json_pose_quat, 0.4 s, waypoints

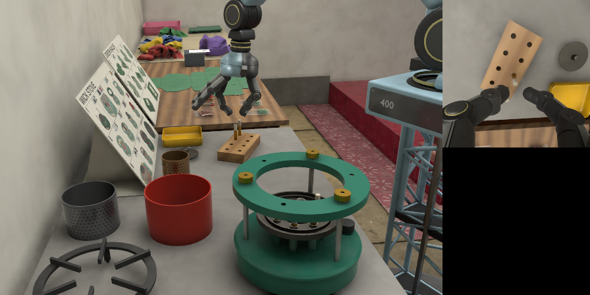R 289 -510 132, 8 -2 -100, 88 -47 8, 20, tips 0 -23 176, 30 124 157, 0 21 178, -30 124 157. Base. Camera 966 553 540, -46 -79 -39, -86 51 -3
{"arm": {"position": [0.289, -0.510, 0.132], "rotation": [0.031, 0.857, 0.513, 0.029], "gripper": 0.020, "thumb": [0.000, -0.023, 0.176], "index": [0.030, 0.124, 0.157], "middle": [0.000, 0.021, 0.178], "ring": [-0.030, 0.124, 0.157]}, "base": [0.000, 0.000, 0.000]}

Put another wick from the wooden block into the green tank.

{"arm": {"position": [0.290, -0.515, 0.106], "rotation": [0.033, 0.862, 0.506, 0.025], "thumb": [0.000, -0.024, 0.175]}}
